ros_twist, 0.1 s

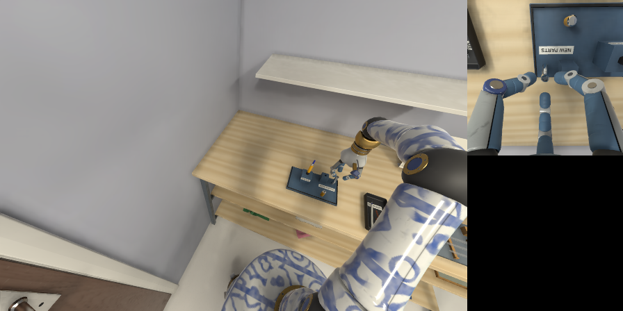R 599 -62 91, 0 0 -100, 50 87 0, 31, tips 0 -23 147, 21 12 147, -21 12 147. Base. Camera 11 184 694, 61 28 -74, 41 -91 0

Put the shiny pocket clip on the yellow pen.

twist: {linear: {x: 0.006, y: 0.000, z: -0.052}, angular: {x: 0.00, y: 0.00, z: 0.00}}
gripper: {position: 0.021}
thumb: {thumb_x: 0.000, thumb_y: 0.028, thumb_z: -0.010}
index: {index_x: -0.029, index_y: -0.011, index_z: -0.009}
middle: {middle_x: 0.024, middle_y: -0.011, middle_z: -0.009}
cmd_vel: {linear: {x: 0.000, y: 0.000}, angular: {z: 0.00}}
